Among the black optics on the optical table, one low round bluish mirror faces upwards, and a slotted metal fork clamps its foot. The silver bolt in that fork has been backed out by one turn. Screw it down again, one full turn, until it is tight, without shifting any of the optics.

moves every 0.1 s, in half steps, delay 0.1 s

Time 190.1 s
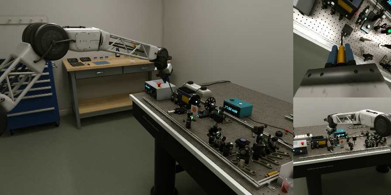C520 R537595578540584537586480453020e406518454

R556496386524522487500
R559498389519522492500
R565500394512522498500
R566498398508520501500
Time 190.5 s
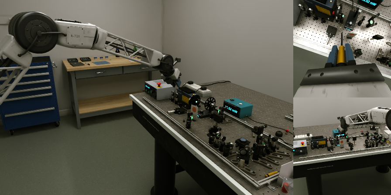C520 R549595554552575541576482437020e405511441

R568498400506520503500
R570500398506522503500
R570502398506522503500
R570500400505520505500
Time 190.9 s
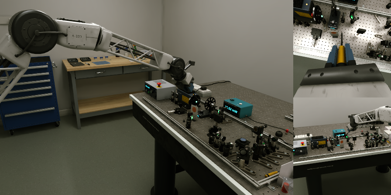C520 R564594533556574536566487426020e410511434

R570500400505520505500
R572502401505520507500
R576500401503520510500
R582498404500520518500
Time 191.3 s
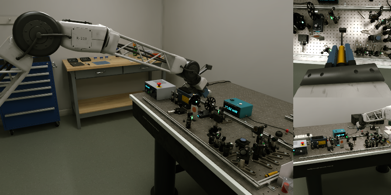C520 R579594512557576531555493417020e417513427

R587500407497520526500
R591500407494522529500
R591502411494520531500
R590504417492520533500
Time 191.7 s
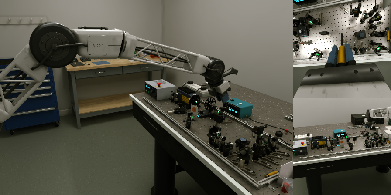C520 R597594492543588521542501409020e433523424

R583506426492518531500
R573508435492518527500
R568512443493518525500
R565524450491520525500
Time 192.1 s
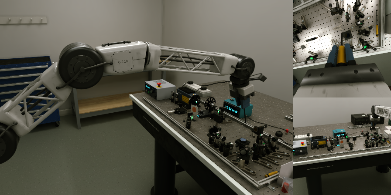C520 R613596478526596511529503404020e452540423

R560538462490522527500e596632509
R550554474492522527500e591646512
R536570487493520525500e581650515
R524578499493516521500
